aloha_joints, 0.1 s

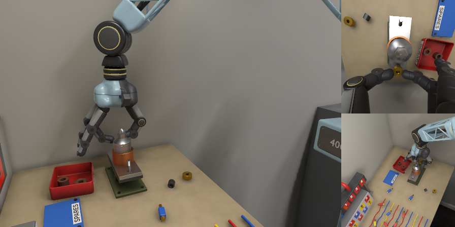R joints 45 36 20 102 -15 43 -28, 643 -331 95, 3 1 -100, 99 17 3, 18, tips 0 -22 158, 30 101 174, 0 19 161, -30 95 176. Torso joints 502. Camera 666 325 368, -25 -92 -29, -96 26 0
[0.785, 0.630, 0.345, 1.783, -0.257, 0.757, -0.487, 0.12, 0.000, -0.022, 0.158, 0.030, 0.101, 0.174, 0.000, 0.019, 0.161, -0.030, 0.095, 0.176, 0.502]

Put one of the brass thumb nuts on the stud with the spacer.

[0.788, 0.624, 0.345, 1.789, -0.254, 0.748, -0.482, 0.02, 0.000, -0.023, 0.158, 0.030, 0.101, 0.174, 0.000, 0.019, 0.162, -0.030, 0.096, 0.175, 0.502]
